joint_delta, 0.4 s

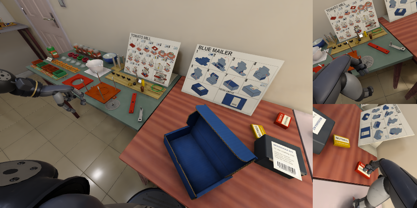R joints 96 72 -100 51 129 -71 -84, 550 -593 116, 14 -10 -99, 61 79 0, 77, tips 15 1 124, 24 92 125, 7 93 125, -10 40 66, -22 39 59. L joints 39 121 -58 115 142 -37 -28, 362 454 142, -5 -31 -95, -99 16 0, 35, tips 15 -22 124, 23 -71 125, 6 -72 125, -10 -40 66, -21 -39 59. Torso joints 611. Base. Camera 129 22 522, 66 19 -73, 28 -96 0

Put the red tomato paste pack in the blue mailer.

R501505501505499501500499t500500500m500500500r500500500l500500500 L502503499504501501500500t500500500m500501500r500500500l501501499 B534502560
